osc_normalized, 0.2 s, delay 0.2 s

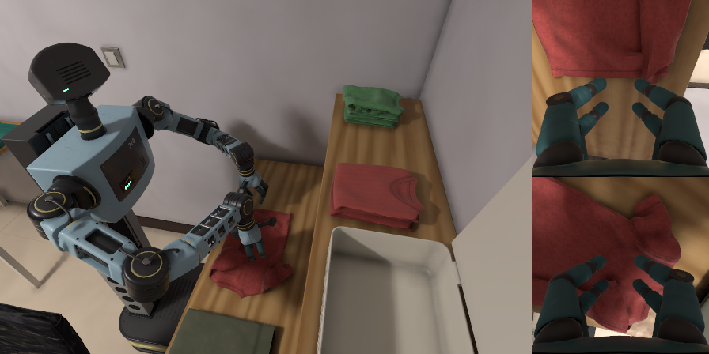R 502 -55 72, 19 -1 -98, 33 -94 8, 34, tips 18 -25 131, 19 25 131, -19 25 131, -19 -25 131. L 449 186 68, 15 0 -99, -98 8 -15, 34, tips 18 25 131, 19 -25 131, -19 -25 131, -19 25 131. Base. Camera 663 -604 921, -15 72 -67, 99 16 -5

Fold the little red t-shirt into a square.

[0.003, 0.003, 0.003, 0.000, 0.000, 0.000, 0.40, 0.000, 0.000, 0.000, 0.000, 0.000, 0.000, 0.000, 0.000, 0.000, 0.000, 0.000, 0.000, 0.000, 0.000, 0.000, 0.000, 0.000, 0.000, 0.40, 0.000, 0.000, 0.000, 0.000, 0.000, 0.000, 0.000, 0.000, 0.000, 0.000, 0.000, 0.000, 0.000, 0.000, 0.000]
